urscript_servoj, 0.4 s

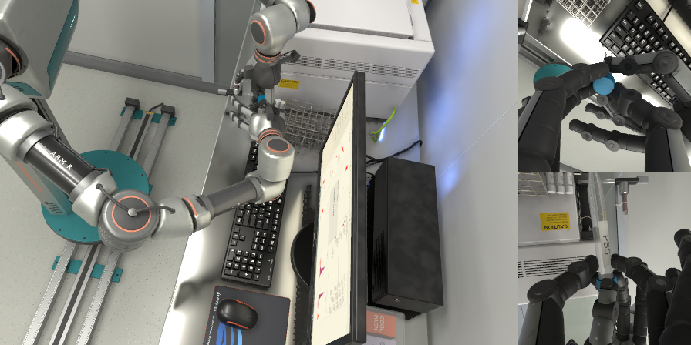R joints 68 37 -85 70 -31 60 -3, 623 -70 985, -11 92 -37, -99 -12 0, 8, tips 0 -14 144, 23 78 145, 0 12 146, -23 77 145. L joints 92 -2 -87 50 -90 94 -10, 614 -66 1012, 0 0 -100, 46 -89 0, 11, tips 0 13 144, 23 -5 145, 0 -15 146, -23 -83 143. Torso joints 692. Base. Camera 542 -752 1811, 8 50 -86, 99 2 11
servoj([1.1896, 0.6505, -1.4785, 1.2271, -0.5495, 1.0474, -0.0604]) # right
rq_move(239) # right
set_thumb([0.000, -0.014, 0.144]) # right
set_index([0.023, 0.078, 0.145]) # right
set_middle([0.000, 0.012, 0.146]) # right
set_ring([-0.023, 0.077, 0.145]) # right
servoj([1.6098, -0.0399, -1.5248, 0.8763, -1.5697, 1.6337, -0.1702]) # left
rq_move(234) # left
set_thumb([0.000, 0.013, 0.144]) # left
set_index([0.023, -0.005, 0.145]) # left
set_middle([0.000, -0.015, 0.146]) # left
set_ring([-0.023, -0.083, 0.143]) # left
set_torso([0.692])
set_base([0.000, 0.000, 0.0000])

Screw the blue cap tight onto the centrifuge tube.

servoj([1.1896, 0.6492, -1.4787, 1.2244, -0.5487, 1.0490, -0.0607]) # right
rq_move(255) # right
set_thumb([0.000, 0.009, 0.133]) # right
set_middle([0.000, -0.027, 0.119]) # right
set_ring([-0.023, 0.079, 0.145]) # right
servoj([1.6121, -0.0283, -1.5255, 0.8957, -1.5683, 1.6347, -0.5915]) # left
rq_move(255) # left
set_thumb([0.000, -0.016, 0.126]) # left
set_index([0.023, 0.015, 0.134]) # left
set_middle([0.000, 0.013, 0.131]) # left
set_ring([-0.023, -0.078, 0.145]) # left
set_base([0.000, 0.000, 0.0002])
